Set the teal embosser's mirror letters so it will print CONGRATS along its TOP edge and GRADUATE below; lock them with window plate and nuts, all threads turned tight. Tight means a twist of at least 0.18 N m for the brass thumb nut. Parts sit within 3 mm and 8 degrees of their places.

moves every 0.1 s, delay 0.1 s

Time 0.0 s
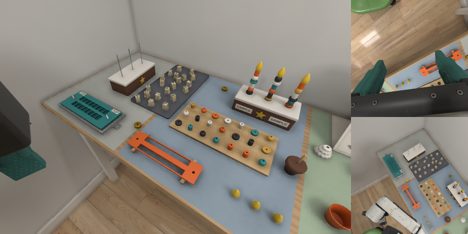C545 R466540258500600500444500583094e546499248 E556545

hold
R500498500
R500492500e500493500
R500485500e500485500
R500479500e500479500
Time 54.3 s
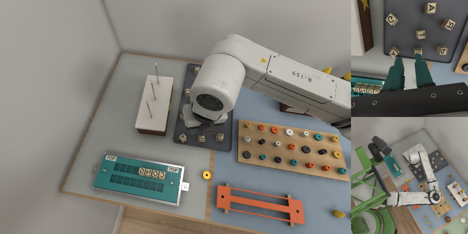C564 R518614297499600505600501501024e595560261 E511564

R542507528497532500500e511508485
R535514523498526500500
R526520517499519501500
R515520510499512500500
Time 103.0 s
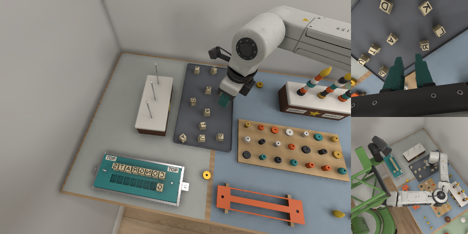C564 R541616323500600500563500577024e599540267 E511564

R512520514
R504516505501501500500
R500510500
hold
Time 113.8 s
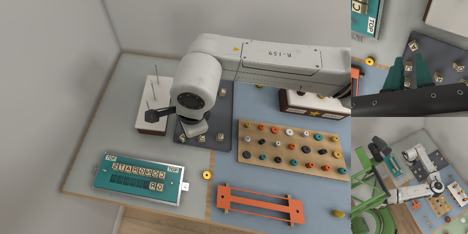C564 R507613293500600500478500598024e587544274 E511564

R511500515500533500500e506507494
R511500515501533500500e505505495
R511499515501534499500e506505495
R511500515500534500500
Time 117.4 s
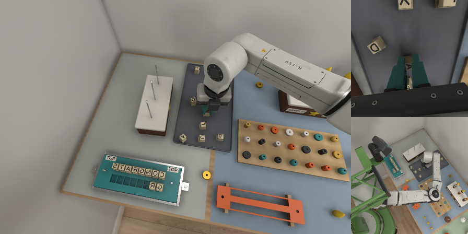C564 R526630318500600500600500497015e590560266 E511564

R496464495500495500500
R490461488499489500500
R478467474499482500500
R467477462500477500500e494493507
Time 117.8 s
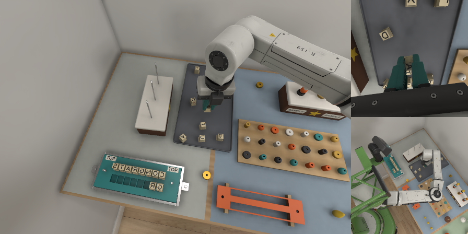C564 R523615315500600500600500507015e591552269 E511564

R462488455500472499500e488499509
R461495452499468500500
R460499452499466500500
R461499454500466500500
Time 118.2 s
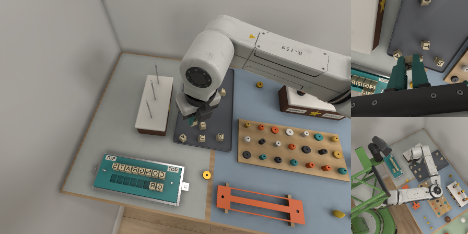C564 R507610295500600500587500549015e584551273 E511564

R461500454500466500500
R461500454499467500500
R460501453499468500500e459503515
R460503452499470500500e455507513
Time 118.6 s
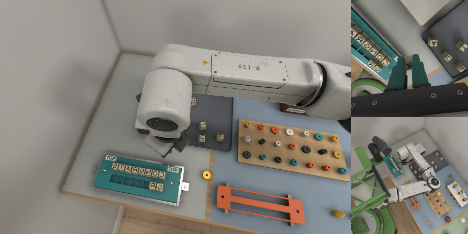C564 R490610276500600501553499585015e569551280 E511564

R464509456500475500500
R471514464500481500500
R482522477500487501500
R492527488500493501500
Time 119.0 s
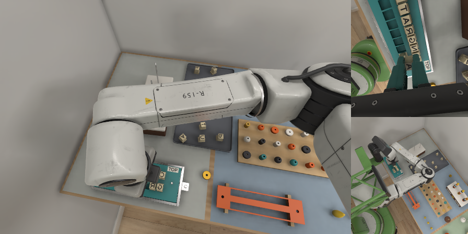C564 R476615259501600500521499598015e553555283 E511564

R499524496
R501517499500499500500
R501509500
hold
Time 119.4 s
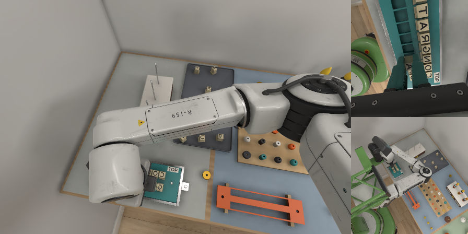C564 R475624257500600501517499599015e553559282 E511564

hold
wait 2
R501501500500500501500
R501503500500500502500
R501503500
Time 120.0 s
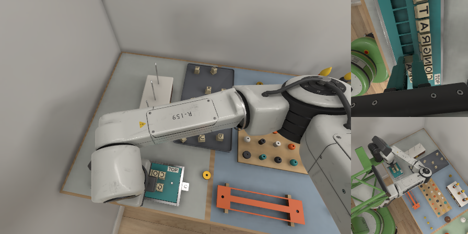C564 R475625257499600501517500599015e554559281 E511564

R500503500
R499503500
R500503500
hold
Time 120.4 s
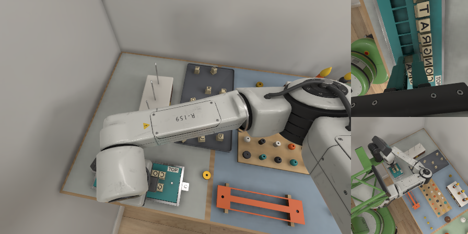C564 R475626257498600500517500599015e555560281 E511564

hold
hold
R500501500
R500503500500500500510
R500502500500500500509
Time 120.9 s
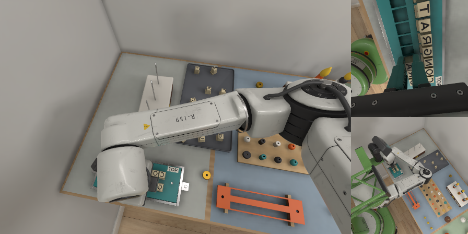C564 R475627257498600500517500599015e555560281 E511564

hold
hold
hold
hold
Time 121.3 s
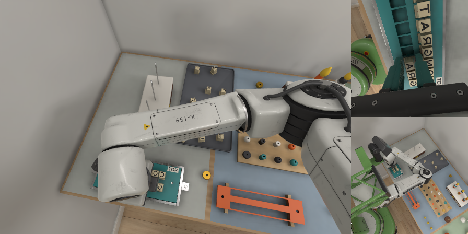C564 R475627257498600500517500599024e555560281 E511564

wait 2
R500489500
R501477502
R507471513500498501500
R514472526500496501500
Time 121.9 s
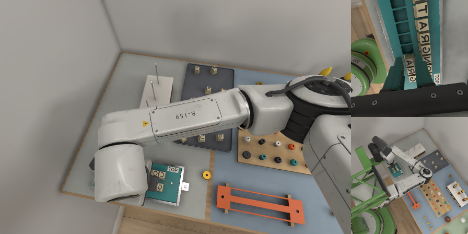C564 R476621258498600500517500599024e557555282 E511564

R521479541500494502500e535482498
R526488550500492503500
R529495556500491504500
R530498557500491504500
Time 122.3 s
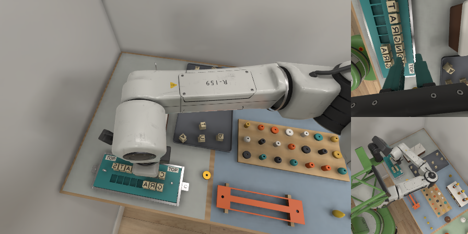C564 R485613276494600500507500600024e573548280 E511564

R530499557500490504500
R530500556500489504500
R529500556500489504500e517500491
R529500556500490504500
